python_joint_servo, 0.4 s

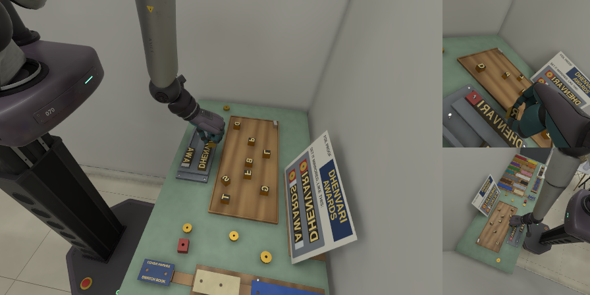R joints -23 63 9 121 19 -43 -10, 409 205 88, 0 1 -100, 96 27 0, 11, tips 15 29 124, 15 64 125, 7 44 64, -10 42 58, -21 42 52. Torso joints 866. Base. Camera 546 -294 610, -14 67 -73, 98 22 1
arm.servo_j([-0.408, 1.099, 0.158, 2.116, 0.339, -0.751, -0.170])
arm.gripper.move(0.011)
arm.move_thumb(0.015, 0.029, 0.124)
arm.move_index(0.015, 0.064, 0.125)
arm.move_middle(0.007, 0.044, 0.064)
arm.move_ring(-0.010, 0.042, 0.058)
arm.move_little(-0.021, 0.042, 0.052)
torso.move(0.866)
base.move(0.000, 0.000, 0.000)

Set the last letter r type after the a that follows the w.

arm.servo_j([-0.584, 1.196, 0.254, 2.169, 0.705, -0.953, -0.080])
arm.gripper.move(0.000)
arm.move_thumb(0.016, 0.036, 0.122)
arm.move_index(0.016, 0.056, 0.123)
arm.move_middle(0.007, 0.044, 0.065)
torso.move(0.867)
